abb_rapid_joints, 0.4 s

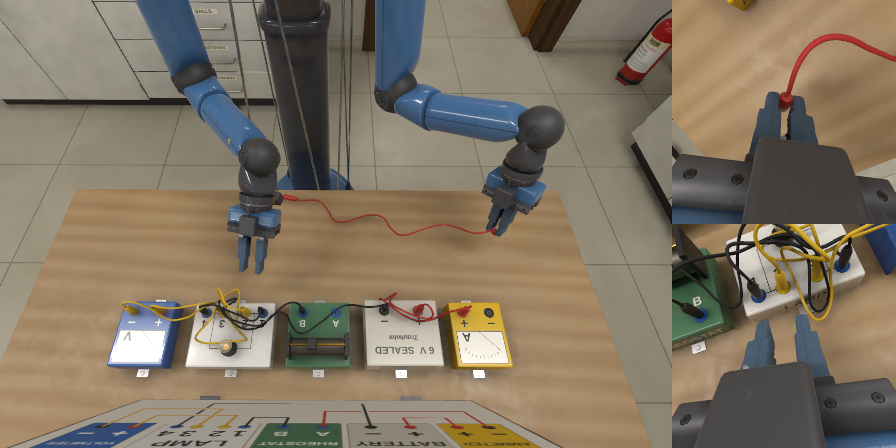R joints -36 -9 110 -34 -69 49, 482 -65 901, 72 -12 -69, -17 -99 0, 23. L joints 45 0 116 14 -101 -88, 397 452 928, 34 0 -94, -70 -67 -25, 11. Torso joints 731. Base. Camera 754 112 1577, -48 0 -88, -1 100 0
T_ROB_R: MoveAbsJ [-36.3,-8.7,109.6,-34.0,-68.5,49.3], vmax, fine, tool0;
T_ROB_R: g_MoveTo 23.3;
T_ROB_L: MoveAbsJ [44.6,-0.1,116.0,14.3,-101.2,-87.9], vmax, fine, tool0;
T_ROB_L: g_MoveTo 11.3;
Set_torso [731.1];
Set_base [0.0,0.0,0.0];

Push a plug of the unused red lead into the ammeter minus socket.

T_ROB_L: MoveAbsJ [45.4,5.9,101.5,35.0,-88.3,-65.7], vmax, fine, tool0;
T_ROB_L: g_MoveTo 0.3;
Set_base [-0.1,0.1,0.0];
